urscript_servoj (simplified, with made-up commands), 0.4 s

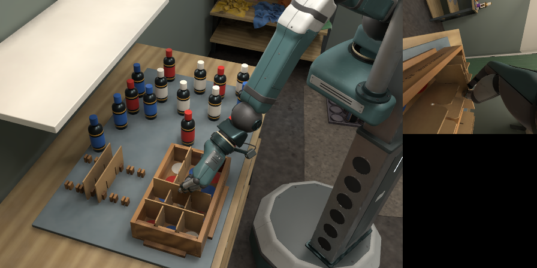R joints -89 53 97 -26 -48, 88 683 915, 46 44 -77, -58 81 12, 0, tips 16 39 124, 17 52 126, 7 45 63. Torso joints 698. Base. Camera -409 1058 1690, 55 -47 -69, -62 -78 4
servoj([-1.5519, 0.9198, 1.6851, -0.4582, -0.8360])
rq_move(255)
set_thumb([0.016, 0.039, 0.124])
set_index([0.017, 0.052, 0.126])
set_middle([0.007, 0.045, 0.063])
set_torso([0.698])
set_base([0.000, 0.000, 0.0000])

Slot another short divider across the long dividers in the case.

servoj([-1.5513, 0.9620, 1.6680, -0.4838, -0.8363])
set_thumb([0.018, 0.051, 0.120])
set_index([0.019, 0.039, 0.121])
set_base([0.000, 0.000, 0.0003])
